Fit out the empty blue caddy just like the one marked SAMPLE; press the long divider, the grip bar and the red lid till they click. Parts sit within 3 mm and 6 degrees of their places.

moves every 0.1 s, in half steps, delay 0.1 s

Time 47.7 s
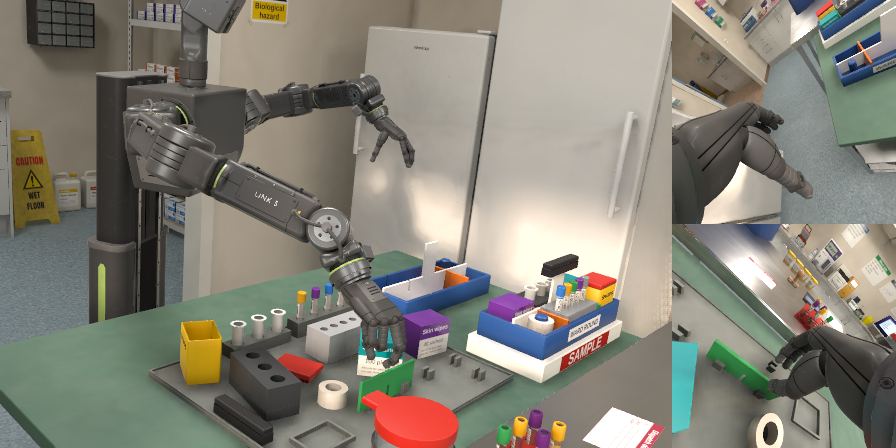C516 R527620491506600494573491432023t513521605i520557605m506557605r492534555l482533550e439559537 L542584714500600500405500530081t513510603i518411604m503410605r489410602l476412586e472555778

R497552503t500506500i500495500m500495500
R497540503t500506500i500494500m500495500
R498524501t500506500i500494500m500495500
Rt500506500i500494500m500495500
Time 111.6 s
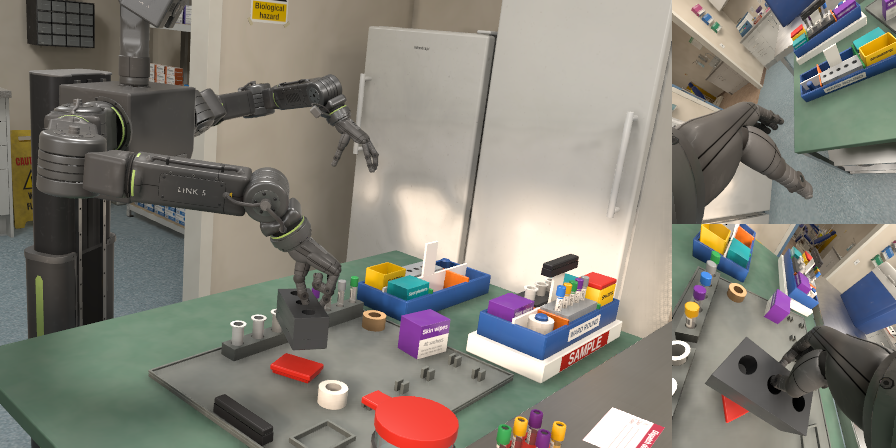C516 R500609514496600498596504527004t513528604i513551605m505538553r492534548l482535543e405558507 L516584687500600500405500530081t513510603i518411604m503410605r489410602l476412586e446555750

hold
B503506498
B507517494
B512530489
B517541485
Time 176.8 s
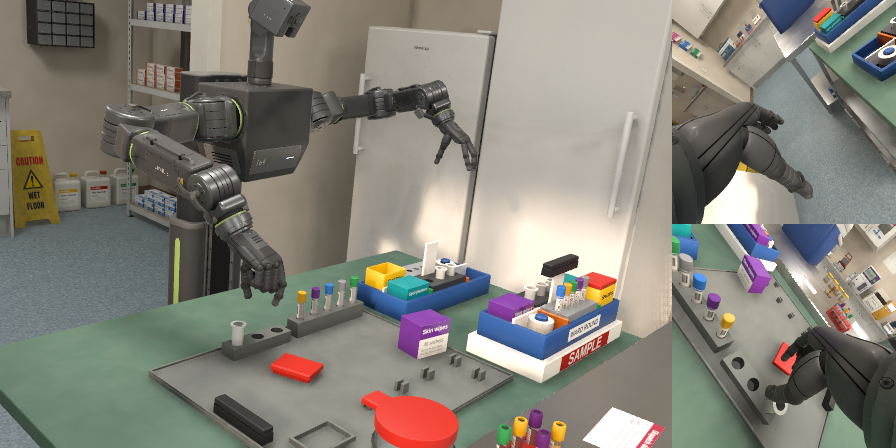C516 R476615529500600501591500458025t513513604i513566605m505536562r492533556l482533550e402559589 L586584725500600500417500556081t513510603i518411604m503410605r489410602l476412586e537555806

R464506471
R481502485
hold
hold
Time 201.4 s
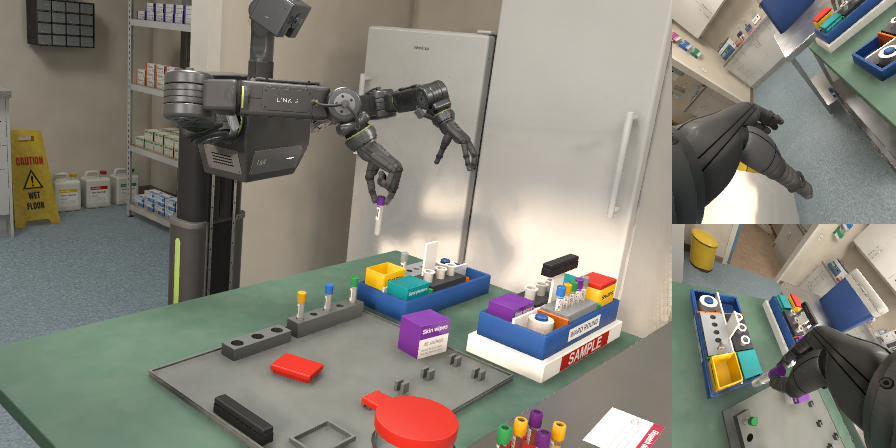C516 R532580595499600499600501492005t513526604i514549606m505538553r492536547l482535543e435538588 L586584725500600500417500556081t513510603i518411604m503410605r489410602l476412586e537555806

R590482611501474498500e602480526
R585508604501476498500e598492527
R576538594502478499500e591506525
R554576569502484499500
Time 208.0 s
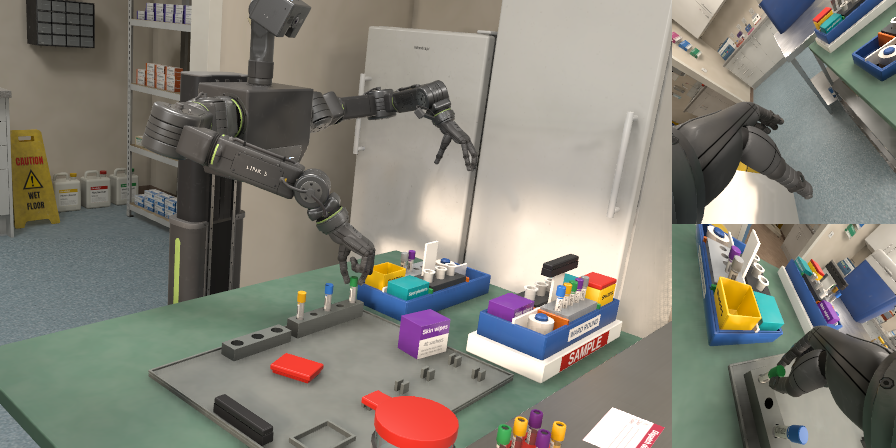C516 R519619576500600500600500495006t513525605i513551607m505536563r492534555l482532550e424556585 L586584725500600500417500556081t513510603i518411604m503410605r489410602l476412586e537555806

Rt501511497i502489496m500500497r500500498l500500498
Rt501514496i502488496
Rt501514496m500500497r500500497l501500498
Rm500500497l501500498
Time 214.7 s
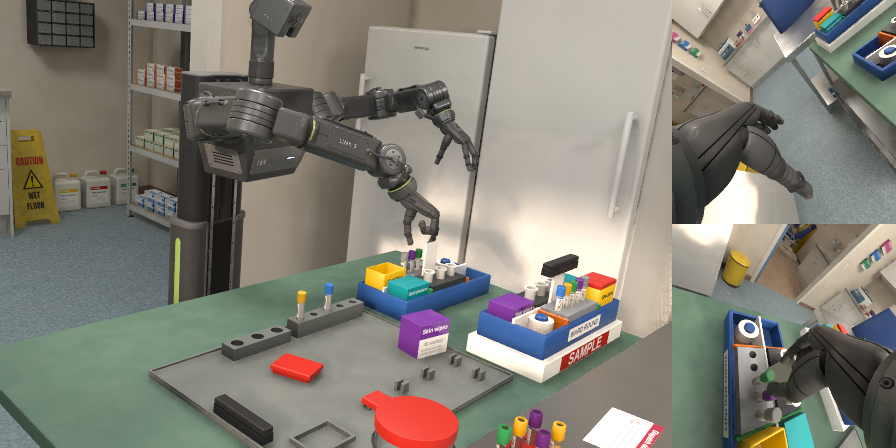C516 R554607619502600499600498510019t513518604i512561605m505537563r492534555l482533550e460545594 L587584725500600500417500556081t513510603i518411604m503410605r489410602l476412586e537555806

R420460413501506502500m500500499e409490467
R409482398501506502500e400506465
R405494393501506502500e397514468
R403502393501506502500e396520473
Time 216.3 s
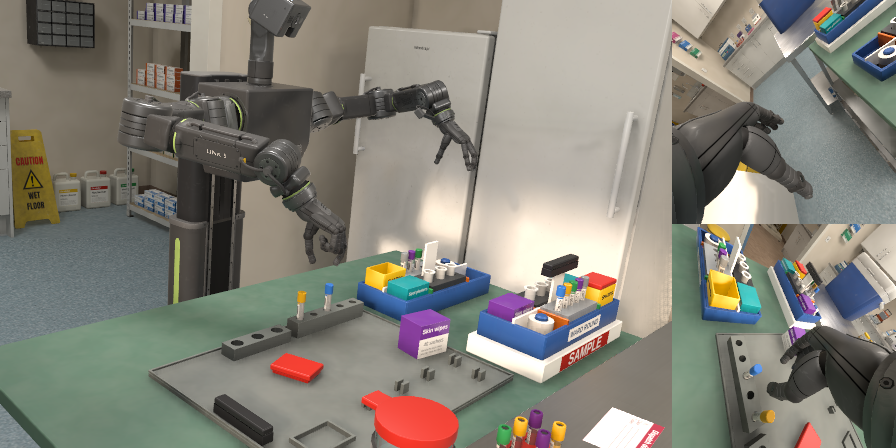C516 R501605558500600500600500497019t513518604i512561605m505537562r492534555l482533550e411554586 L586584725500600500417500556081t513510603i518411604m503410605r489410602l476412586e537555806

R453524449
R470526469
R483516484500502500500
R492508494
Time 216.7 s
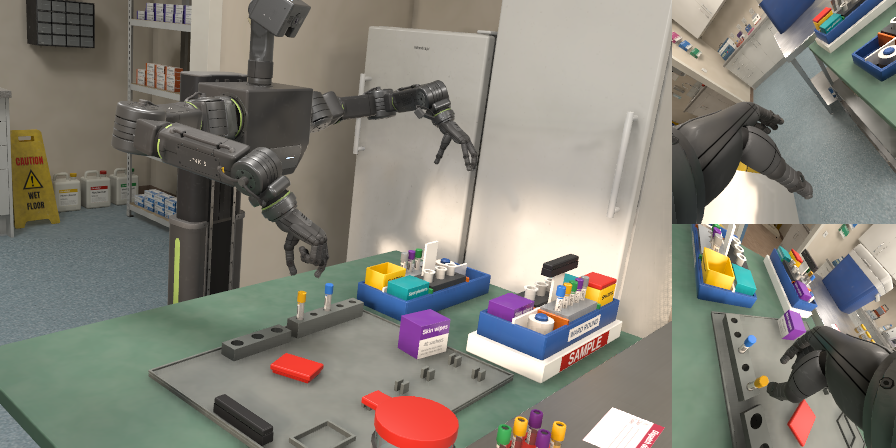C516 R494609549500600500600500495019t513518604i512561605m505537562r492534555l482533550e408556587 L586584725500600500417500556081t513510603i518411604m503410605r489410602l476412586e537555806

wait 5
R499498502
R499498504
hold
hold
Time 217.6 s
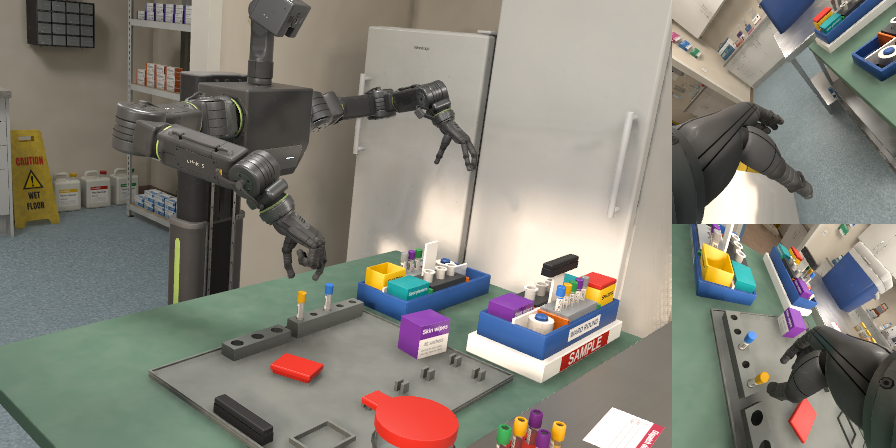C516 R494609549500600500600500495019t513518604i512561605m505537562r492534555l482533550e408556587 L586584725500600500417500556081t513510603i518411604m503410605r489410602l476412586e537555806

hold
R499516502
R499534502501500502500
R499548502e512504498
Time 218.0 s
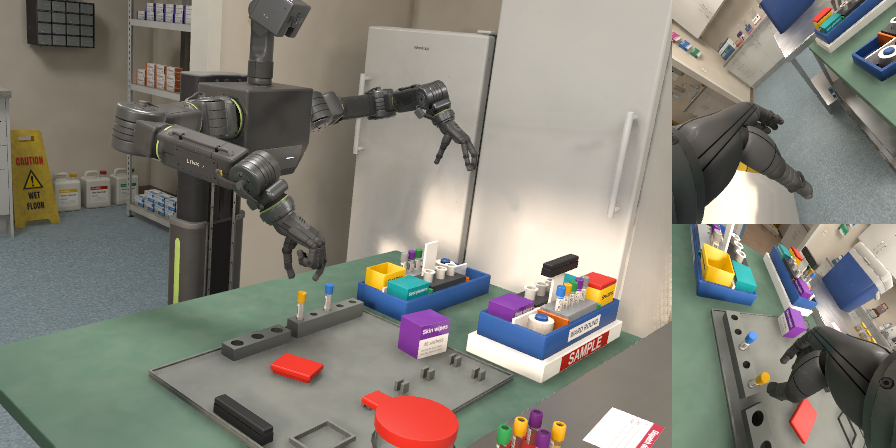C516 R494611549500600500600500495019t513518604i512561605m505537562r492534555l482533550e408557587 L586584725500600500417500556081t513510603i518411604m503410605r489410602l476412586e537555806

R499550502t500503500i500498500
R499542502t500505500i500496500
R499532502i500496500
Rt500504500i500496500
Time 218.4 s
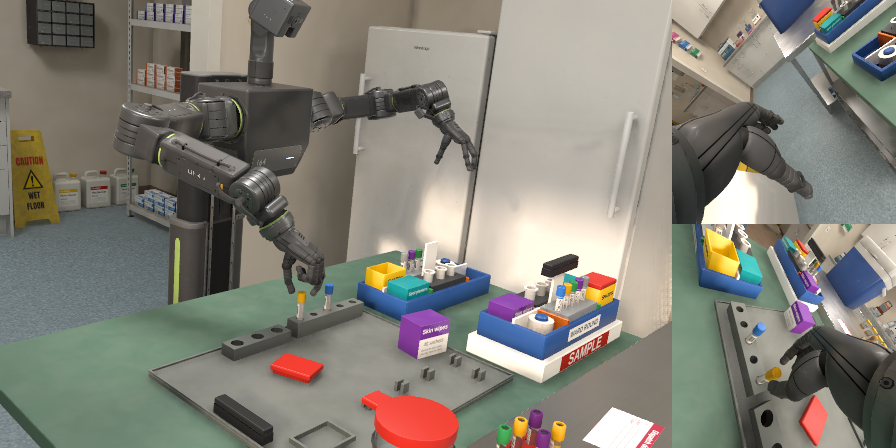C516 R494618549499600500600501495014t513521604i513559605m506537562r492534555l482533550e409557587 L586584725500600500417500556081t513510603i518411604m503410605r489410602l476412586e537555806

Rt500504500i500496500
Ri500496500
R498500501t500503500i500496500
Rt500504500i501496500
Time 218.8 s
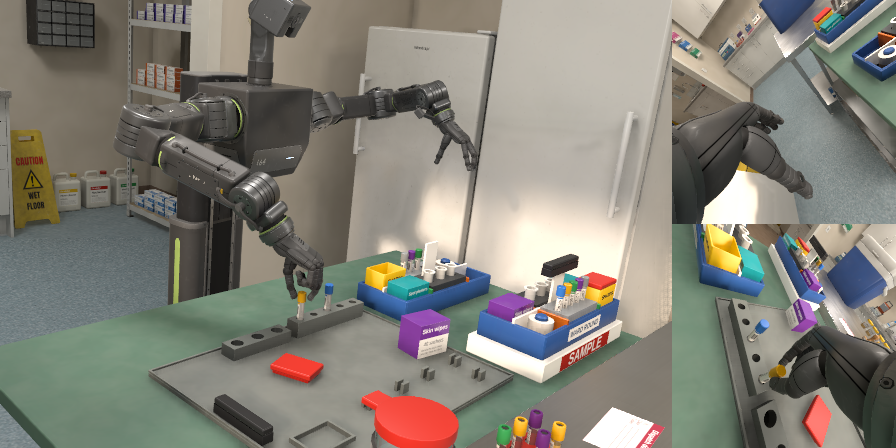C516 R494619549499600500600501495008t513525604i513554605m506537562r492534555l482533550e410558586 L586584725500600500417500556081t513510603i518411604m503410605r489410602l476412586e537555806

Rt500504500i501496500
Rt500501500i500499500
Rt500505498i500495498r500500499l500500499
Rt501509497i501490497m500500497r500500498l500500498
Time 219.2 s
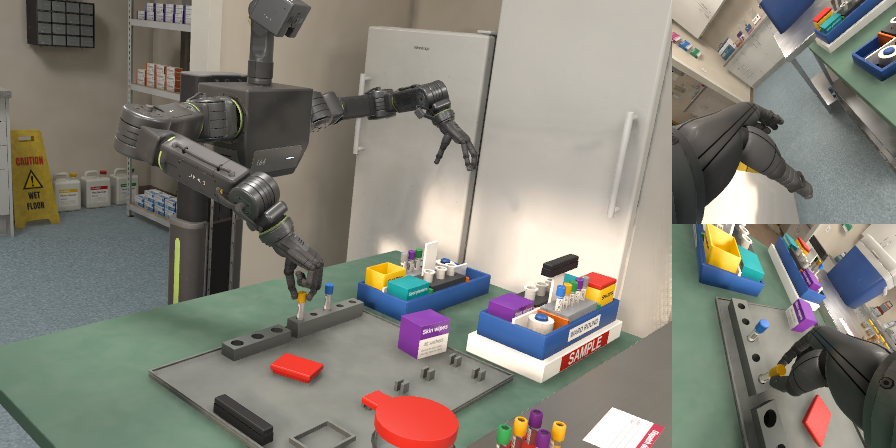C516 R494619549499600500600501495005t513527605i513552605m506537562r492534555l482533550e410558586 L586584725500600500417500556081t513510603i518411604m503410605r489410602l476412586e537555806

Rt501511496i502489496r500500497l501500498
Rl501501498
Rt501511497i502489497m500500497r500500498l501501498
R499494502r500500498l500500498
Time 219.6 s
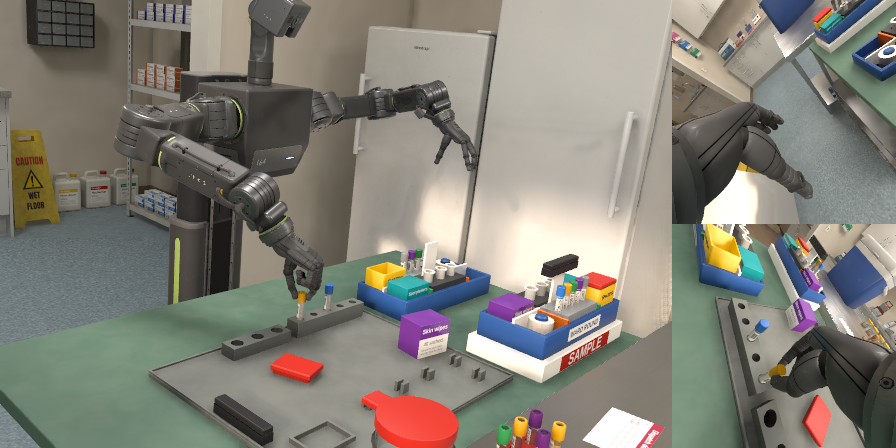C516 R494619549499600500600501495004t513528604i514551605m506537559r492534552l483534547e410558586 L586584725500600500417500556081t513510603i518411604m503410605r489410602l476412586e537555806

R499472502m500500497r500500498l500500498
R499442502
R498408501i501489496m500500498r500500498l500500498
R499380502
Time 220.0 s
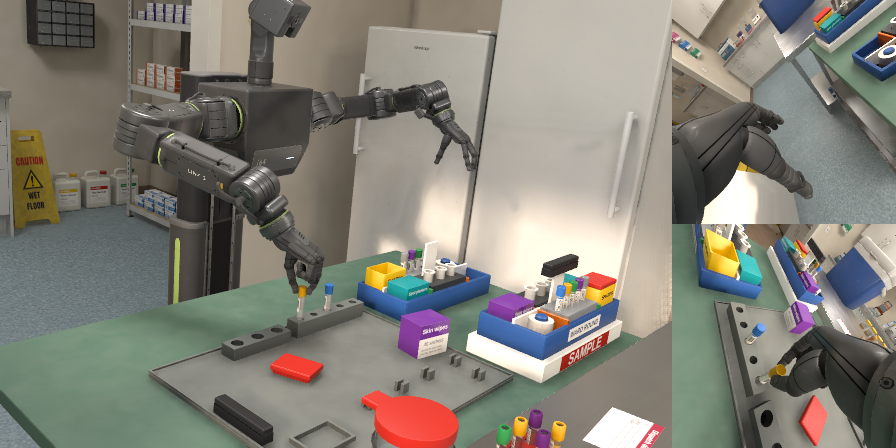C516 R494615549499600500600501495004t513528604i514551605m506537556r492534550l482534545e409557587 L586584725500600500417500556081t513510603i518411604m503410605r489410602l476412586e537555806

R502364508m500500498r500501498l500501498
R511360517500498500500e503462503
R530372537
R549392560500496500500m500501498r500501499l500501499
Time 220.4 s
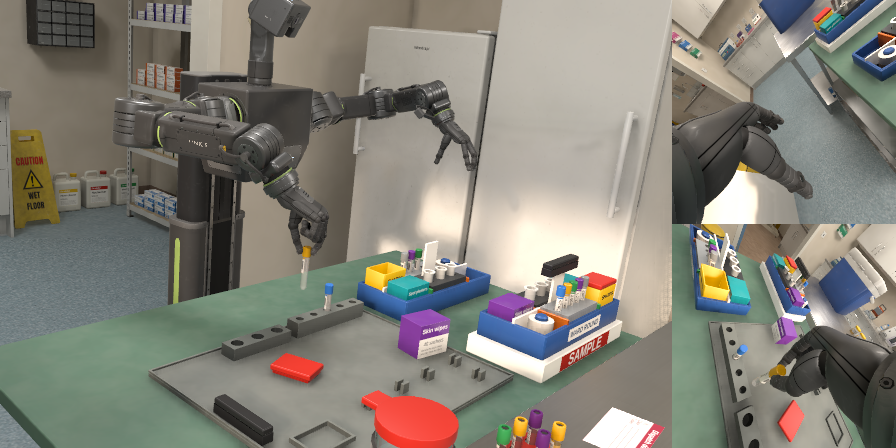C516 R496593551500600500600500495004t513527604i513551605m506537554r492534548l482535543e408552587 L586584725500600500417500556081t513510603i518411604m503410605r489410602l476412586e537555806

R569422584500494500500
R582448599500494500500
R591468608500494500500e553466497
R594478612500494500500
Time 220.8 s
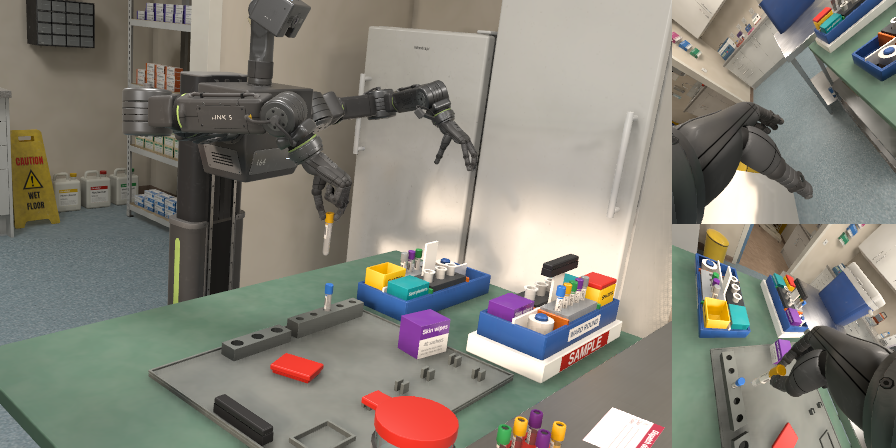C516 R507583564499600500600501498005t513527604i513551605m506538552r492535547l482535542e414547587 L586584725500600500417500556081t513510603i518411604m503410605r489410602l476412586e537555806

R595484614501494498500
R595486614501494498500
R595486614501494498500
R595486614499492498500e588464509
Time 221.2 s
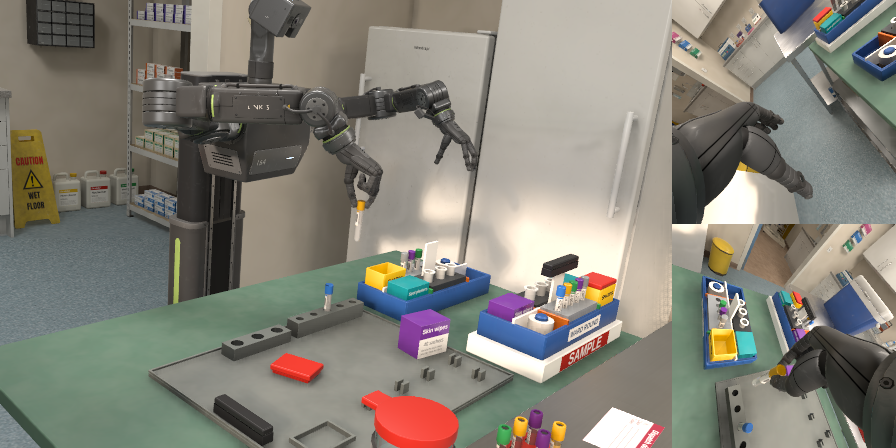C516 R520581579500600500600500500005t513527604i513551605m506538552r492535547l482535542e422543587 L586584725500600500417500556081t513510603i518411604m503410605r489410602l476412586e537555806

R595486614e592462514
R595484614500494500500e598462521
R593484614500494500500e602466526
R595486614501492498500e603470532
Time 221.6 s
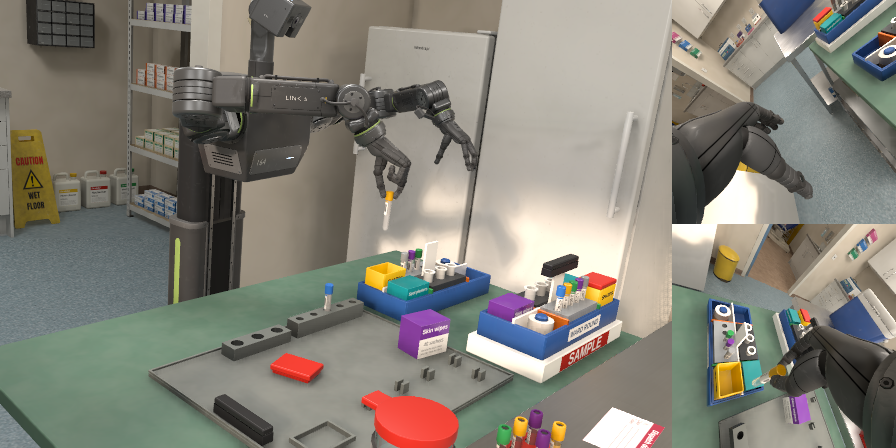C516 R535579597499600500600501504005t513527604i513551605m506538552r492535547l482535542e435538588 L586584725500600500417500556081t513510603i518411604m503410605r489410602l476412586e537555806

R594488612e605472537
R592494610501494498500e607478543
R586516606499494498500e603490544
R579544595499494498500e594506541
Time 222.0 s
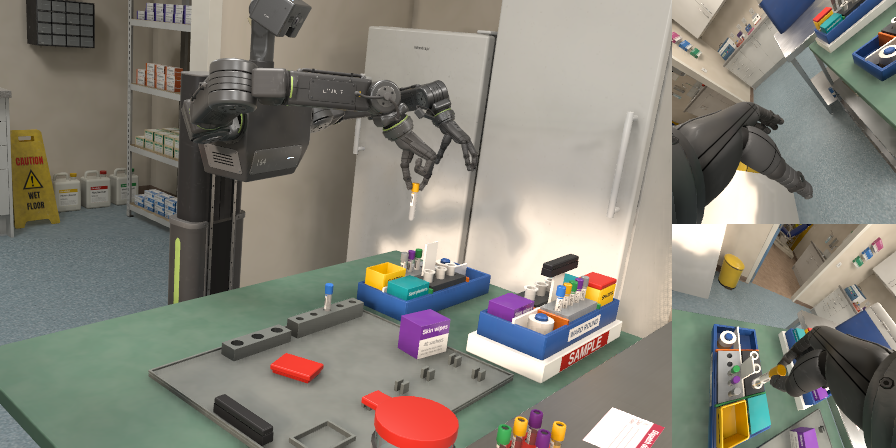C516 R549577614500600500600500507005t513527604i513551605m506538552r492535547l482535542e451533594 L586584725500600500417500556081t513510603i518411604m503410605r489410602l476412586e537555806

R557580571e576524530
R536606544e555540515
R515614521e537546504
R502610508e524548497
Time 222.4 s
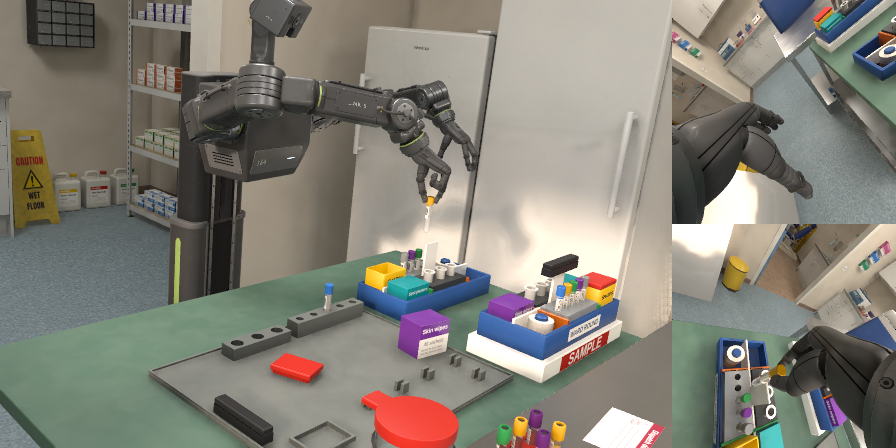C516 R559589625500600499600500509005t513527604i513551605m506538552r492535547l482535542e464535599 L586584725500600500417500556081t513510603i518411604m503410605r489410602l476412586e537555806

R497594503e515542495
R496574501e512530498
R496548501t502512496r499501499e508520500
hold
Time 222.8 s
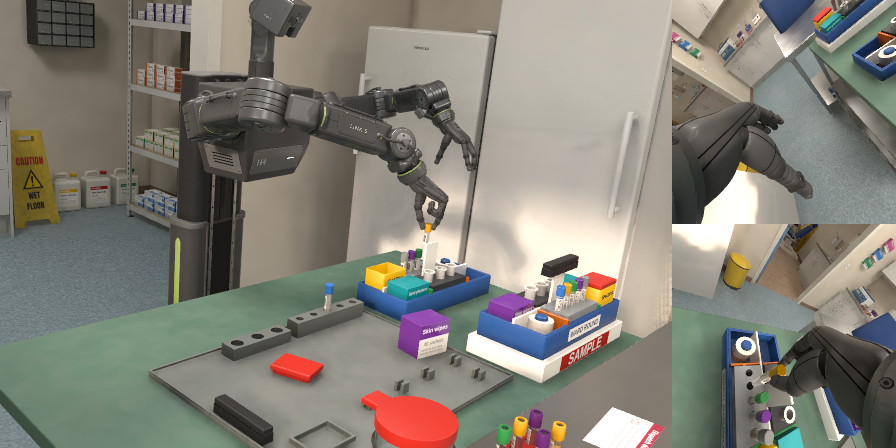C516 R559603625500600500600500509005t513527604i513551605m506538552r492535547l482535542e466541599 L586584725500600500417500556081t513510603i518411604m503410605r489410602l476412586e537555806

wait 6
R496498499
hold
hold
R496502495
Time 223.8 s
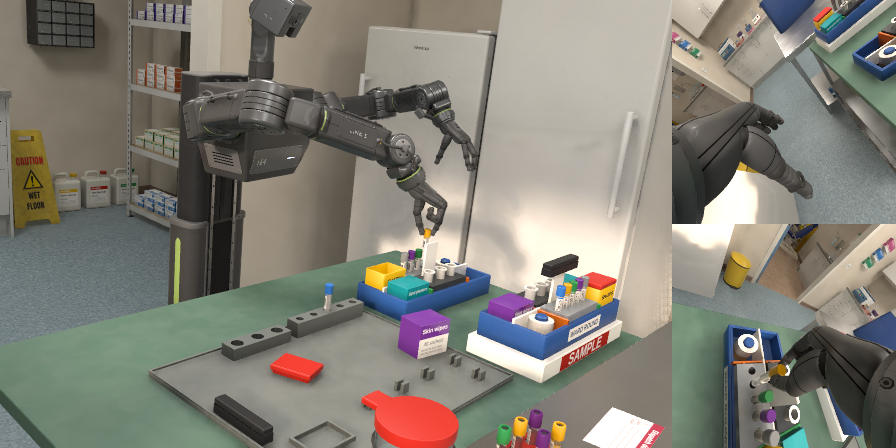C516 R559605625501600500600500509004t513528604i513551605m506538552r491536547l482535542e467542598 L586584725500600500417500556081t513510603i518411604m503410605r489410602l476412586e537555806

R496506493
R496512493501500498500
R497518497
R498528499
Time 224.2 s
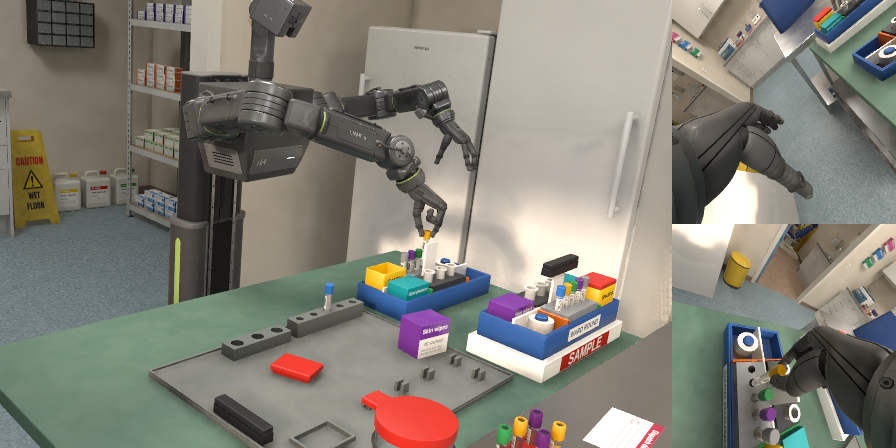C516 R559606625501600500600499509004t513528604i513551605m506538552r491536547l482535542e467543598 L586584725500600500417500556081t513510603i518411604m503410605r489410602l476412586e537555806

R498536501
R498536501
R498532501t501508497i501492497
R498522501t500503499i500497499
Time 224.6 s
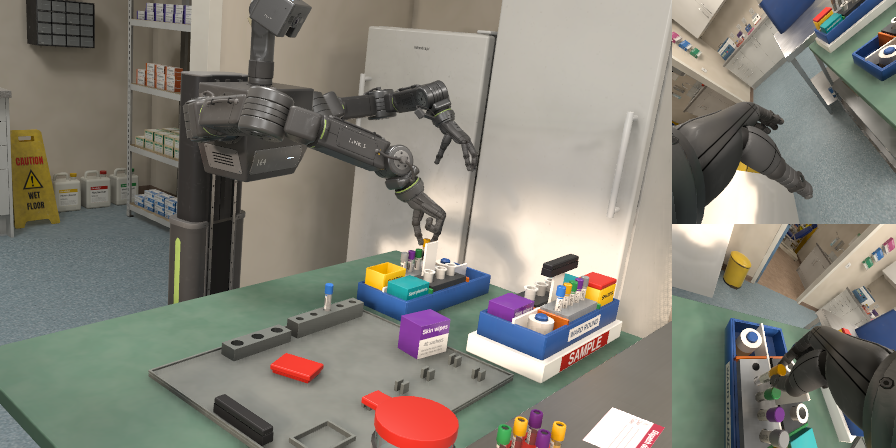C516 R559612625501600500600499510004t513528604i513551605m506538552r491536547l482535542e467546598 L586584725500600500417500556081t513510603i518411604m503410605r489410602l476412586e537555806

Rt500499500i500501500
R496506501t500499500i500501500
Rt500498500i500502500
Rt500498500i500502500
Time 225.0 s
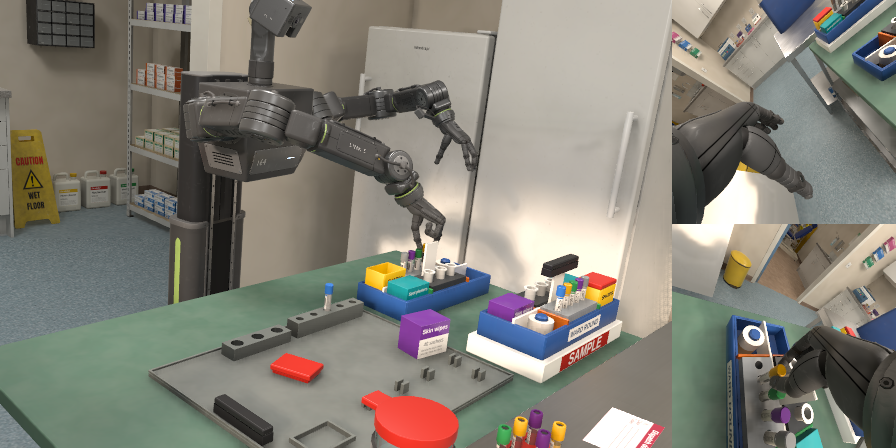C516 R559614625502600500600498509007t513526604i513553605m506538552r491536547l482535542e468547598 L586584725500600500417500556081t513510603i518411604m503410605r489410602l476412586e537555806

Rt500497500i500503500
Rt500497500i500503500m500499503r500500501l500499501
Rm500499505r500498505l500498504
Rr500499504l500499503
